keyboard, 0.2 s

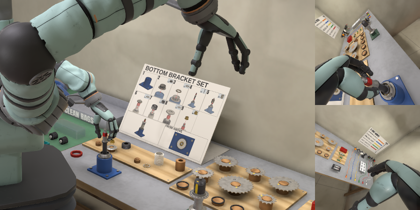R 124 270 942, 0 100 0, 91 0 41, 81, tips 13 -10 103, 18 89 104, 3 90 105. L -142 721 1629, 1 100 -1, -92 1 39, 26, tips 12 -20 105, 20 -58 106, 5 -58 105. Base. Camera 858, 2 35 94, 100 -5 0

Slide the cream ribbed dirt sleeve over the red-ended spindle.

L> r18 w1 x1
